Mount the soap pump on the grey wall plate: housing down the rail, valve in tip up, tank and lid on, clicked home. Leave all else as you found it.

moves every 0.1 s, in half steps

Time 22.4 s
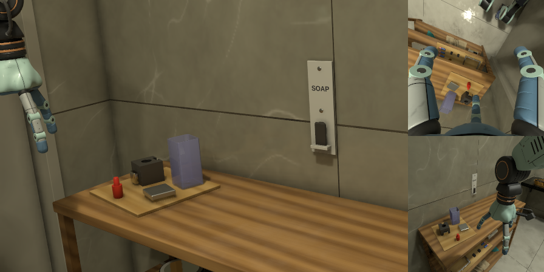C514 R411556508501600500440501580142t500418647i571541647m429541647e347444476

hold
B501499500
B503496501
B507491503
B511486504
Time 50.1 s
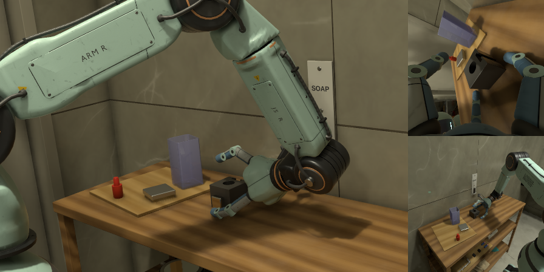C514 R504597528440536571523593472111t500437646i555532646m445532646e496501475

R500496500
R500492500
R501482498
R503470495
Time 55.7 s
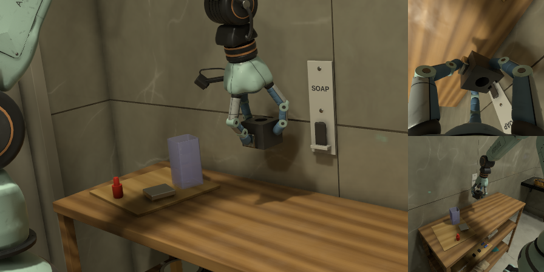C514 R522565524515598514571479568058t500462645i533517646m468516646e452455475

R561428487500498500500
R561430487500498500500m542482476
R562438490
R560462496501498498500
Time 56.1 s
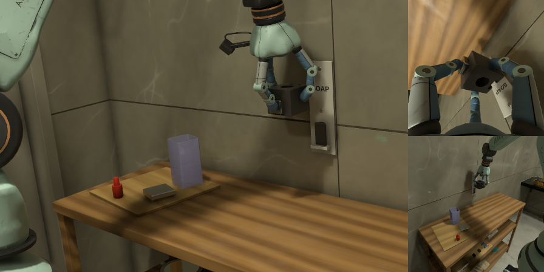C514 R535549521515598514570480569058t500462645i533517646m468516646e455456474

R557488498
R546502501
R531506502
R513504501
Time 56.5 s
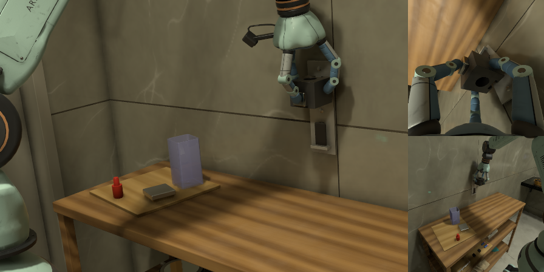C514 R545549521515598514569479569058t500462645i533517646m468516646e462460475

R504500500
hold
hold
R499512506
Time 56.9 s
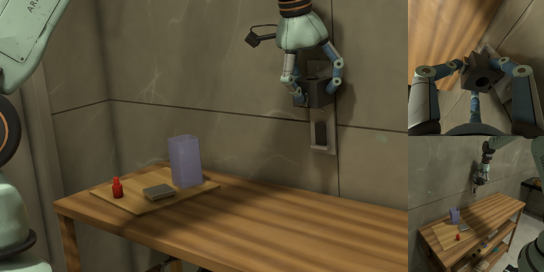C514 R546549521515598514569479569058t500462645i533517646m468516646e462460475

R499524513i458482477m542483476
R501534519499498502500
R500536521
R501530514
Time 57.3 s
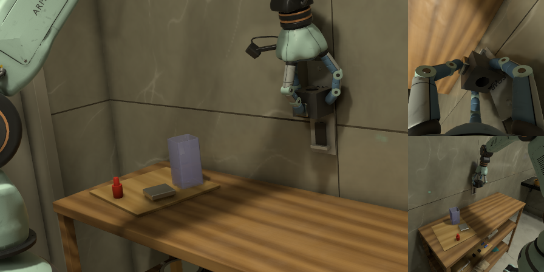C514 R546555525514598514569480570058t500463645i533517646m468516646e465463478

R500520507
R501516503
R500514500
R500514500
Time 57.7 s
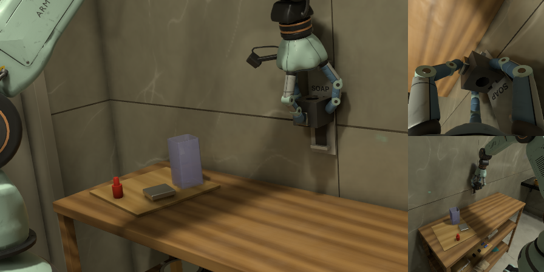C514 R546559526514598514569480570058t500463645i533517646m468516646e466465479

R500516500
hold
hold
hold
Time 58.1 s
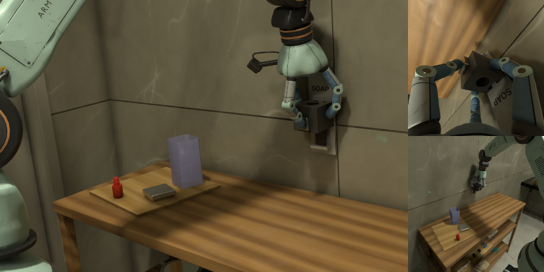C514 R546562526514598514569480570058t500463645i533517646m468516646e467465479

hold
hold
R501514498t500525490m543482475
R501528498
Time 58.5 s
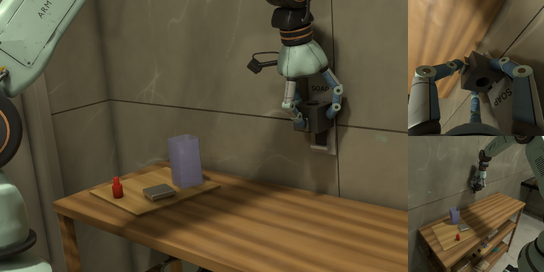C514 R546563526514598514569480570058t500463645i533517646m468516646e467466479

R500534500
R498532499
R498530499
R499528497
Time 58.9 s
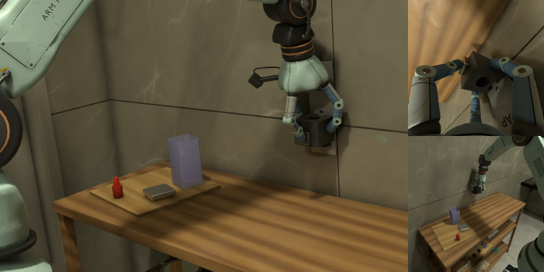C514 R546570526514598514569480570058t500463645i533517646m468517646e469468481

R499526497t500524491i457482476m543482475
R499526497
R498530496
R498538496t500525490i459478477m539478477
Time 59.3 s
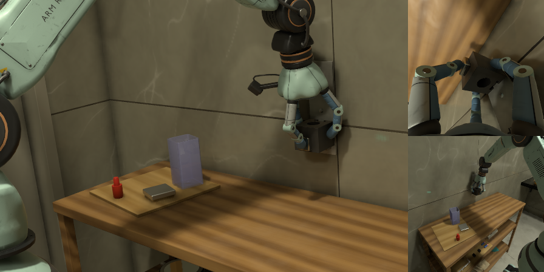C514 R546572525516598515568478570057t500465644i534519645m469519645e470468481

R499538497
hold
hold
R501522498499500502500t500512497i477487493m522487493
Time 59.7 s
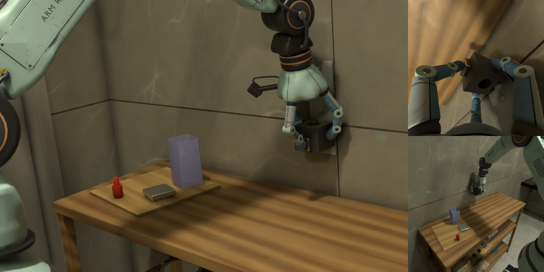C514 R545573525516598515568478570056t500466643i534519645m469518645e470468481

R499514497500500500500t500499500i499500500m501500500
R499506497t500498500i501501500m499501500
R500500500t500496500i502502500m497502500
Rt500488502i507505501m490505501
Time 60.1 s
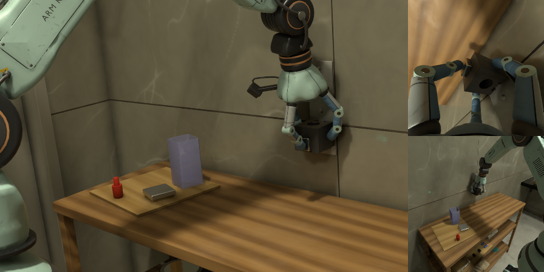C514 R545573525516598516568478569062t500464643i537520646m467520645e469468481

R500498500t500481503i514509501m483510501
Rm486508501
Ri506504500m493504500
Rt500496501
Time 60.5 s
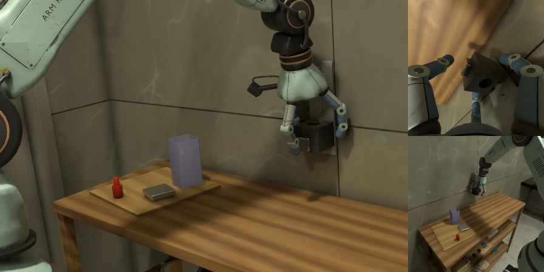C514 R545573525516598515568478570095t500446646i549528647m452528647e469468481

R500498500t500504500i497499500m503498500
R494474494t500513500i490494500m510494500
R486442487t500512500i490494500m510494500
R477420484t500511500i490494500m510494500
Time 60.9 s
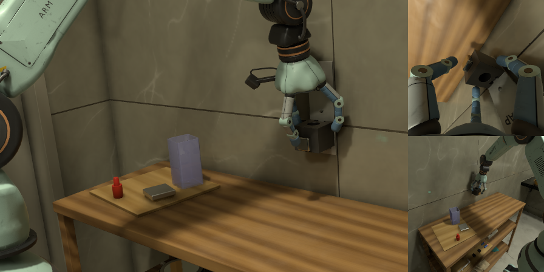C514 R544567524516598515568478569078t500455647i542524647m459524647e466464479

R469416486t500511500i490494500m510494500
R451432497500500500500t500512500i489494500m510494500
R430456508t500512500i489494500m510494500
R413476521500500500500t500507500i489494500m511494500
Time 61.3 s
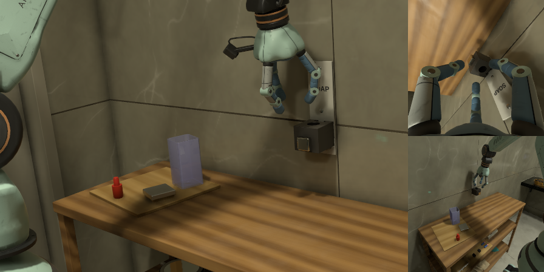C514 R533552523516597516568477569051t500469647i530517647m470517647e454455474

R402492528t500505500i495497500m505497500
R397500533500500500500t500503500i495497500m505497500
R396502534t500506498i493496497m507496497
R396506534503500499500t500501500i498499500m502499500
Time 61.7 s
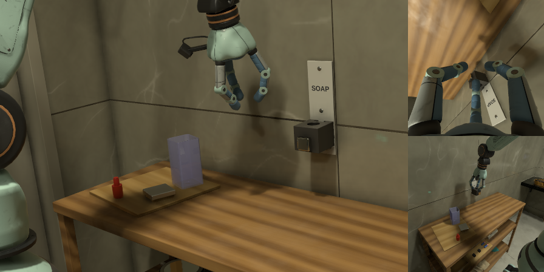C514 R511551530517597516568476569035t500475646i522513646m478513646e442449471

R396510532t500506498i492495497m508495497
R398512531t500498501i501501501m498501501
R397514533t500498501i502501501m498501501
R397516533500498500500
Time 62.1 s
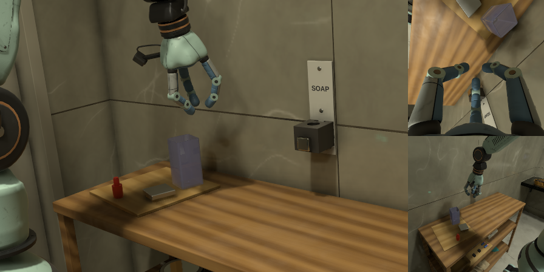C514 R489554538518597517568475569031t500476646i520511646m480511646e433446468

R398516531
R397516533502500501500
R400518532502500501500
R399516534503500499500
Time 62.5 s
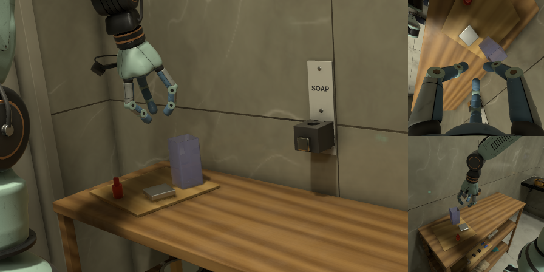C514 R466557545519596518567474569034t500475647i521512646m479512646e429445469

R397518533
R407526529
R423538524
R448560518502500501500
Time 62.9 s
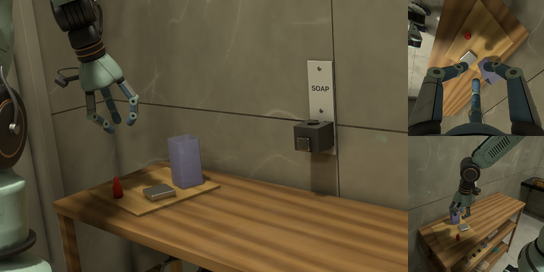C514 R446563552520596519567473569034t500475647i521512646m479512646e427447474

R472580509
R487584502
R496578500
R500560500
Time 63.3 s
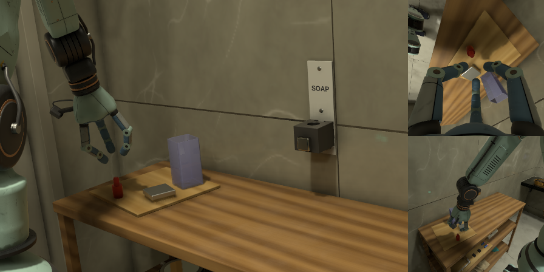C514 R442580553519596519567473569034t500475647i521512646m479512646e428452487

R501540498
R501520498
hold
hold
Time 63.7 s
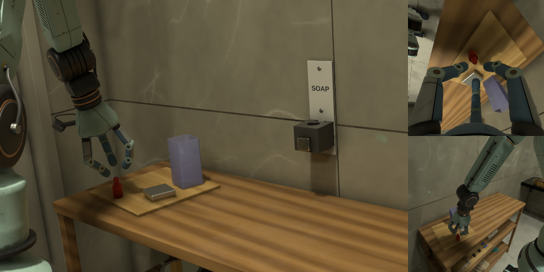C514 R442586553519596519567473569034t500475647i521512646m479512646e429454491

R500514504t500504500i497498500m503498500
R498528508t500505500i496498500m504498500
R498530508t500505500i496498500m504498500
R498526503t500505500i496498500m504498500
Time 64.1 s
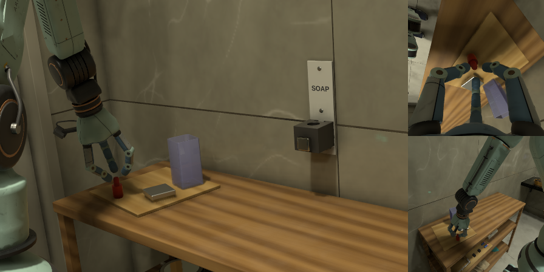C514 R442591555519596519567473569026t500480647i518511647m482511647e429457496

R500522500t500505500i496498500m504498500
R500516500t500505500i496497500m504497500
R500508500t500505500i496497500m504497500
Rt500505500i496497500m504497500
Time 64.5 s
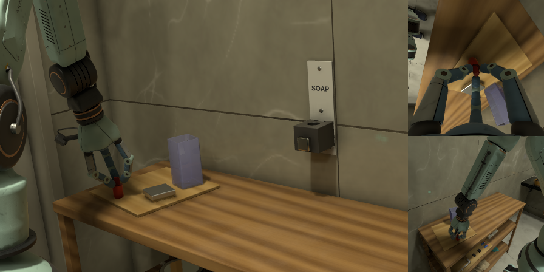C514 R442594555519596520567473569015t500486647i514508647m486508647e429459498

Rt500505500i495498500m505498500
Rt500505500i495498500m505498500
Rt500506497i492495496m508496496
Rt500518489i477486483m523486483
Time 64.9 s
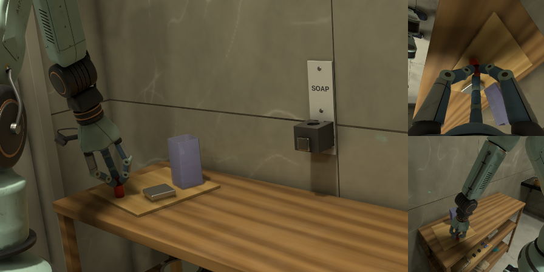C514 R442594555519596520567473569010t500489647i512507648m488507648e429459498

Rt500528479i465479467m534480468
Rt500530477i463479463m536480464
R500498500i464479465
R500484500t500528479m536481466
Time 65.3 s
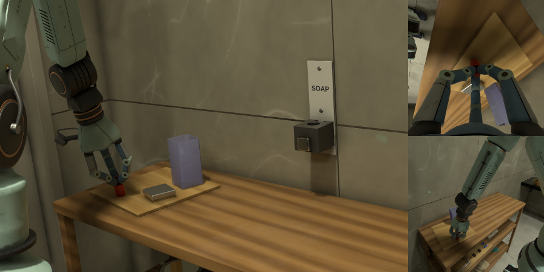C514 R442594555519596520567473569006t500491645i511506646m490505646e429459498

R503468499
R514454496
R528452491
R556454484
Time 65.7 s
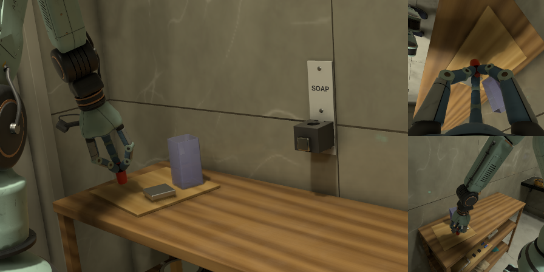C514 R445585554519596520567472569006t500491645i511506646m490505646e430454491

R579462479497500501500
R591464475
R591466475497500501500
R591464475
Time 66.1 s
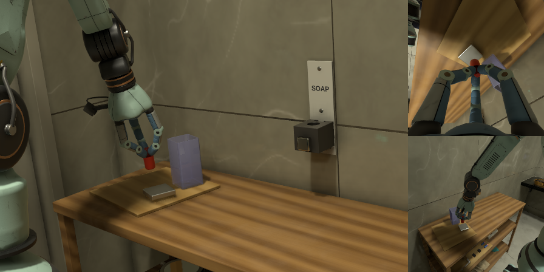C514 R463577548518597518568474569006t500491645i511506646m490505646e434451482

R593464476499500502500
R593466476
R591466475497498501500
R591464475
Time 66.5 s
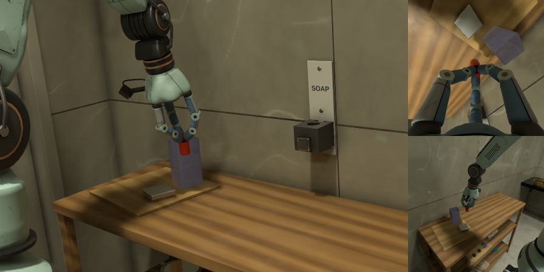C514 R484569542517597518568476569006t500491645i511506646m490505646e438450477

R591464475498500499500i463480465
R590466476
R590466476497500501500
R591466475
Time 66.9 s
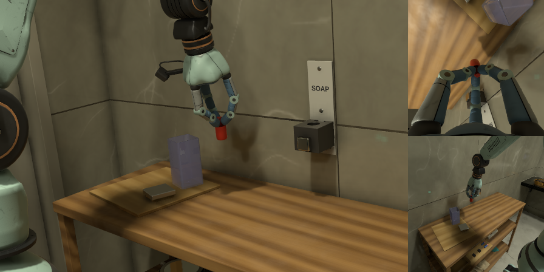C514 R504561536516597516568477570006t500491645i510506646m490505646e443451475

R591466475
R591466475498500499500
R591466475497500501500
R593468476t500527480i463480464m537482466
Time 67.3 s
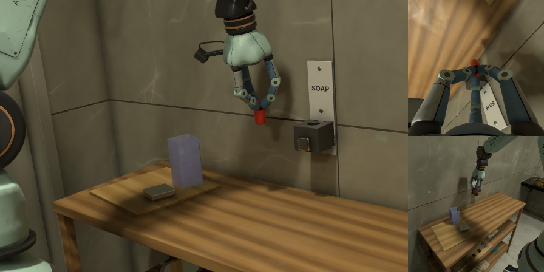C514 R524554530515598515568479570006t500491645i510506646m490505646e451454476

R589472478
R581484485
R568496491498500499500
R550504497
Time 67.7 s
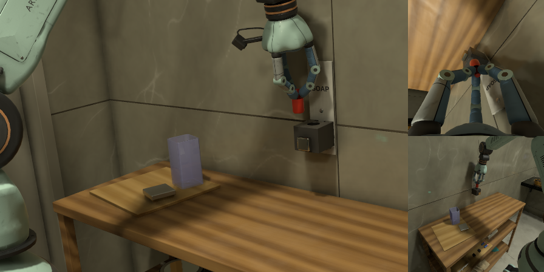C514 R541550526514598514568480570006t500491645i511506646m490506646e461460477

R532506500
R515504502500500500500
R504502500
hold
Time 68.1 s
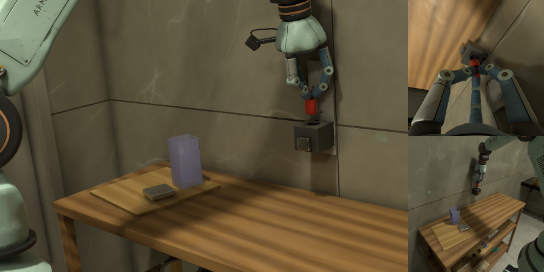C514 R546551526514598514568480570006t500491645i511506646m490506646e464463478

hold
R502508501
R502516504
R502518504
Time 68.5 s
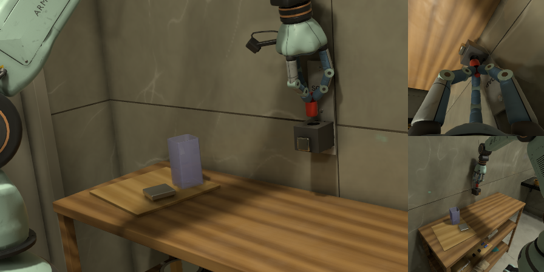C514 R546553527514598514568480570006t500491645i511506646m490506646e465464479

R501514503
R500512500
R500514500
R500516500
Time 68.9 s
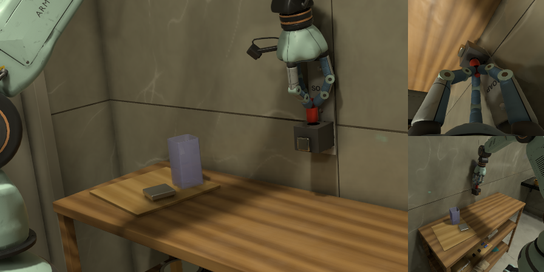C514 R546556527514598514568480570006t500491645i511506646m490506646e466464479

R500514500
R500508500
hold
hold
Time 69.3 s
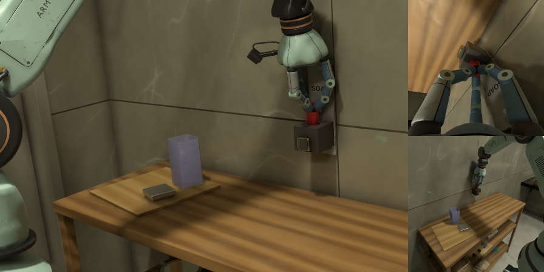C514 R547557527515598514568480570006t500492645i510506646m490506646e466465479

R500514500
R500524500
R500528500t500526482m537482466
R498532499
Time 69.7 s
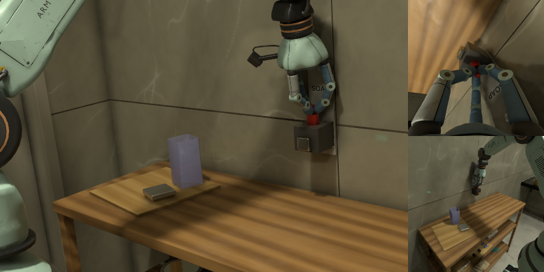C514 R547559527515598514568479570005t500492645i510507646m490506646e467465480

R498536499
R498536499
R498534499
R498532499499500502500
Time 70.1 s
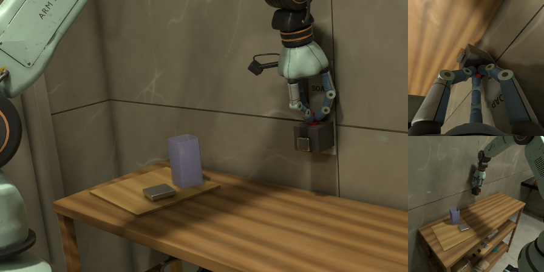C514 R547563527515598514568479570005t500492645i510507646m490506646e468466480

R498526499
hold
Rt500527480i464478466m535479466
hold
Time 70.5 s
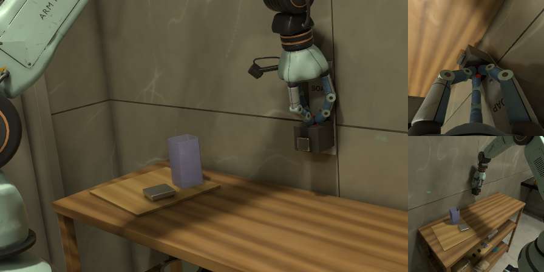C514 R547564527515598515568479570005t500493645i510507646m490506646e468467480

Rt500521485i471482476m529483476
R498512499500500500500t500508496i489493494m511494494
R500506500t500499500i501500500m500501500
R500502500t500497500i502501500m498502500
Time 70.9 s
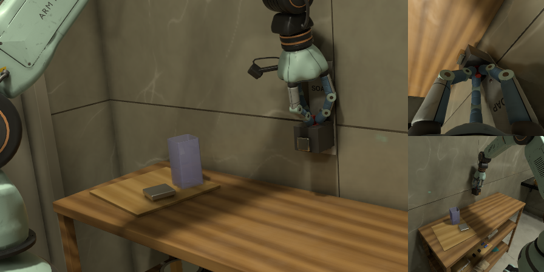C514 R547564527516598515568478570008t500492645i511508647m488507646e467466480

R500500500t500495500i504502500m497502500
R500498500t500490501i505502500m496502500
Rt500488502m496502500
Rt500488503i502500500m498501500
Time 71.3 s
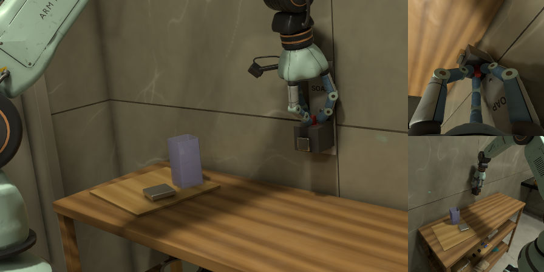C514 R547564527515598515568479570019t500485644i516510646m484509646e467466480

Rt500490503
R498500499t500484503i506503500m494503500
R487486490t500469501i516509500m483509500
R474474485500502500500t500455498i526515500m474515500
